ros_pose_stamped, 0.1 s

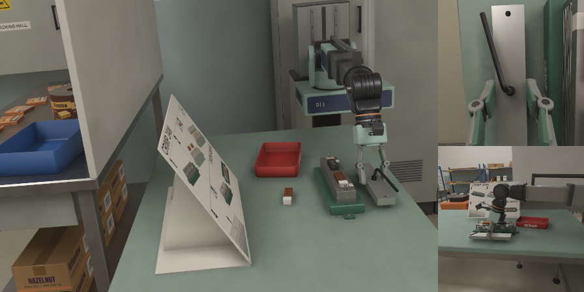R 878 -76 34, 35 -1 -94, -2 -100 0, 40. Base. Camera 2011 -414 557, -94 -3 -34, 0 100 -9
pose: {position: {x: 0.8784, y: -0.0759, z: 0.0335}, orientation: {x: 0.984, y: -0.008, z: 0.178, w: 0.001}}
gripper: {position: 0.0398}
base: {forward: 0.0000, left: 0.0000, turn_left: 0.000}

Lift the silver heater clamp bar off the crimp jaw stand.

pose: {position: {x: 0.8773, y: -0.0750, z: 0.0245}, orientation: {x: 0.984, y: -0.008, z: 0.178, w: 0.002}}
gripper: {position: 0.0000}
